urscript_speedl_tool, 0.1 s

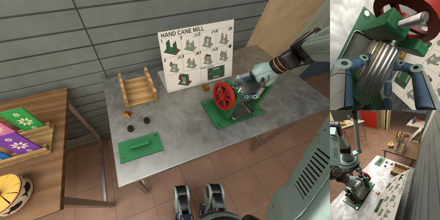R 332 459 436, -42 89 15, -33 -31 89, 38, tips 0 -41 146, 8 19 140, -10 17 141. Base. Camera 593, 0 82 57, 100 0 0

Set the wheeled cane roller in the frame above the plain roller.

speedl(in_tool([0.000, 0.000, 0.000, 0.00, 0.00, 0.00]), a=5)
rq_move(180)
set_thumb([0.000, -0.029, 0.001])
set_index([0.022, 0.011, 0.005])
set_middle([-0.023, 0.011, 0.006])
set_base([0.000, 0.000, 0.00])
